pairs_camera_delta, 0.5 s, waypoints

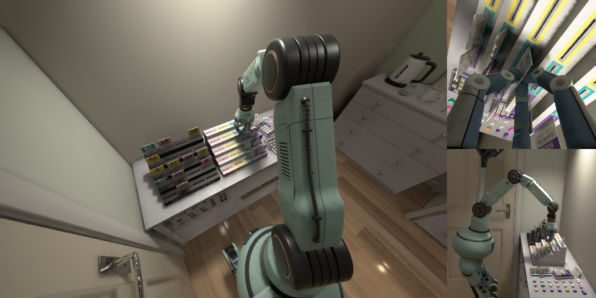R 103 -90 796, 2 65 76, -48 -66 58, 0, tips 0 -9 146, 6 4 145, -6 4 145. Base. Head -29 52. Camera 1525, 0 -62 -79

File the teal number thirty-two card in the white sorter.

position x=+0 y=+0 z=+0 grip=+18 thumb thumb_x=+0 thumb_y=-9 thumb_z=+0 index index_x=+8 index_y=+5 index_z=+1 middle middle_x=-8 middle_y=+4 middle_z=+1 | base forward=+0 left=+0 turn_left=+0.0 | head pan=+0.1 tilt=+0.0
